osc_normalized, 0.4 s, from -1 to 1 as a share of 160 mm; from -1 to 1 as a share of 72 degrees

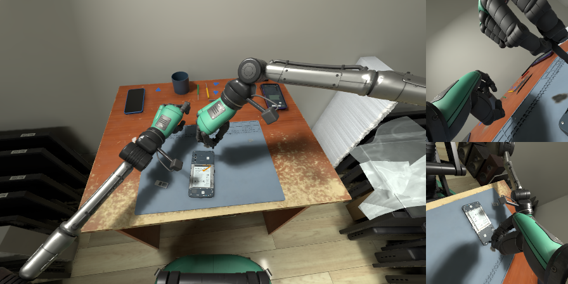R 459 -2 846, 11 -2 -99, -42 91 -7, 0, tips 13 38 125, 21 48 122, 4 54 123, -9 33 67, -19 34 62. L 582 94 824, 73 -26 -63, -52 38 -76, 10, tips 17 -29 107, 18 -65 108, 6 -43 74, -10 -40 66, -21 -40 60. Base. Head 0 44. Camera 148 0 1257, 60 0 -80, 0 -100 0

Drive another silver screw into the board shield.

[-0.001, 0.013, 0.001, -0.002, 0.005, -0.203, 0.99, 0.000, 0.000, 0.000, 0.000, 0.000, 0.000, 0.000, 0.000, 0.000, 0.000, 0.000, 0.000, 0.000, 0.000, 0.000, 0.000, 0.000, 0.000, 0.000, 0.000, 0.000, 0.78, 0.000, 0.000, 0.000, 0.000, 0.000, 0.000, 0.000, 0.000, 0.000, 0.000, 0.000, 0.000, 0.000, 0.000, 0.000, 0.000, 0.000, 0.000, 0.000, 0.000]
